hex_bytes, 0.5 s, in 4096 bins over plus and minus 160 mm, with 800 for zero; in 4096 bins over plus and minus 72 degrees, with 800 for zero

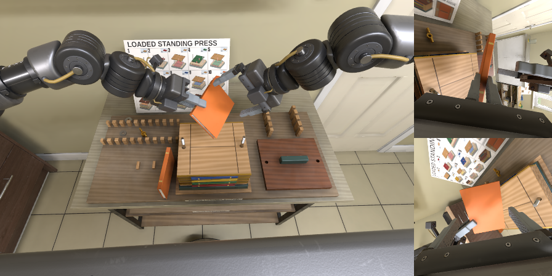R 68 402 392, -65 71 28, 65 70 -28, 110. L -21 421 386, 76 63 17, 65 -70 -30, 14. Base. Camera 721, 0 84 55, 100 0 0

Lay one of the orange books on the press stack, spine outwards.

80080080080080080000C7E88057F28048087EEF10800800800
